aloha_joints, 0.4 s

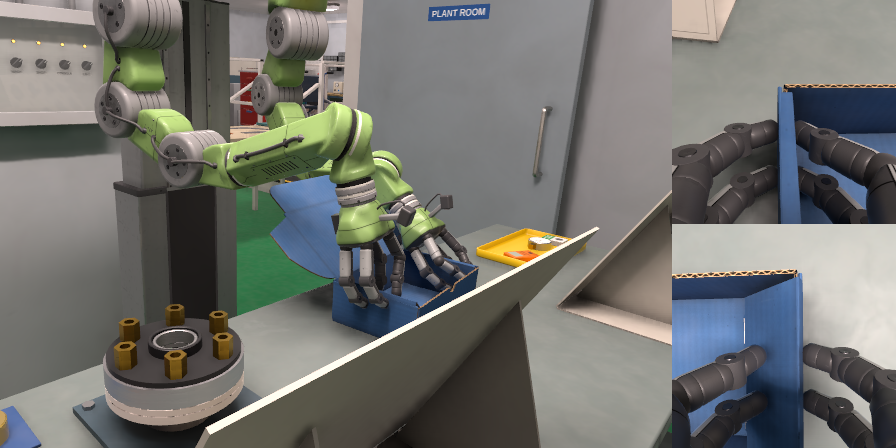R joints -10 -9 62 57 146 115 -122, 567 -95 945, 26 12 -96, 10 -99 -9, 23, tips 18 -19 145, 18 20 145, -18 20 145, -18 -20 145. L joints -14 -32 59 71 150 60 -85, 585 125 916, 75 2 -66, 4 -100 2, 5, tips 18 10 145, 18 -10 145, -18 -10 145, -18 11 146. Torso joints 769. Base. Camera 999 -721 1269, -62 74 -27, 76 65 5
[-0.237, -0.563, 1.032, 1.234, 2.615, 1.042, -1.492, 0.04, 0.018, 0.010, 0.145, 0.018, -0.010, 0.145, -0.018, -0.010, 0.145, -0.018, 0.011, 0.146, -0.173, -0.163, 1.081, 1.002, 2.546, 2.009, -2.138, 0.18, 0.018, -0.019, 0.145, 0.018, 0.020, 0.145, -0.018, 0.020, 0.145, -0.018, -0.020, 0.145, 0.769, 0.000, 0.000, 0.000]

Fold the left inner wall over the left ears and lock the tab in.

[-0.237, -0.558, 1.034, 1.229, 2.617, 1.051, -1.497, 0.00, 0.018, 0.003, 0.142, 0.018, 0.002, 0.140, -0.018, 0.005, 0.138, -0.018, -0.002, 0.140, -0.243, -0.357, 0.970, 1.270, 2.589, 1.584, -1.896, 0.03, 0.018, -0.016, 0.144, 0.018, 0.012, 0.143, -0.018, 0.011, 0.143, -0.018, -0.014, 0.143, 0.769, 0.000, 0.000, 0.000]
